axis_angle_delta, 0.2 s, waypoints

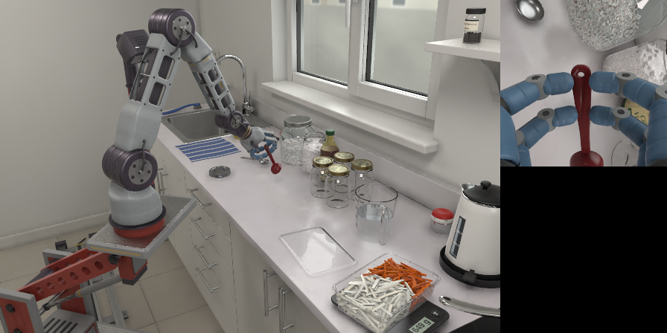R 536 506 1024, 36 65 -67, 77 19 61, 13, tips 18 -16 130, 18 13 130, -18 13 130, -18 -14 131. Base. Camera 995 -1040 1638, -30 87 -39, 95 31 -5

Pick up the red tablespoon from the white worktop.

position: 0.3 -0.1 0.2; rotation: 0.87 -0.49 -0.03 14.6; gripper: 0.0; thumb: 0.0 0.6 -0.3; index: 0.0 -1.2 -0.7; middle: 0.0 -1.1 -0.6; ring: 0.0 1.3 -0.8
base: 0.0 0.0 0.0
